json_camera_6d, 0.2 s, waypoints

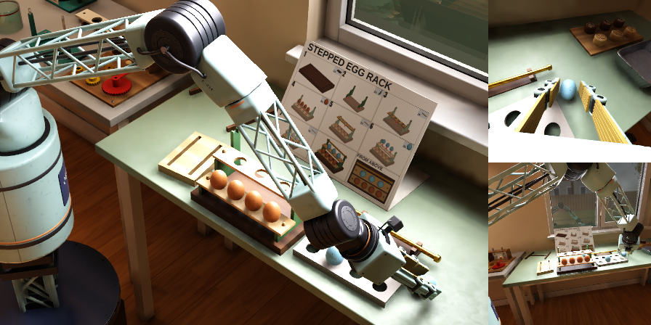R 405 265 1772, 68 42 60, 26 63 -73, 54. Base. Camera 1390, 1 -76 -65
{"arm": {"position": [0.405, 0.265, 1.772], "rotation": [0.683, -0.658, -0.316, 0.264, 0.626, -0.734], "gripper": 0.054}, "base": [0.000, 0.000, 0.000]}

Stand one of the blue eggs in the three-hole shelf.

{"arm": {"position": [0.407, 0.273, 1.766], "rotation": [0.687, -0.657, -0.308, 0.271, 0.626, -0.731], "gripper": 0.054}, "base": [0.000, 0.000, 0.001]}
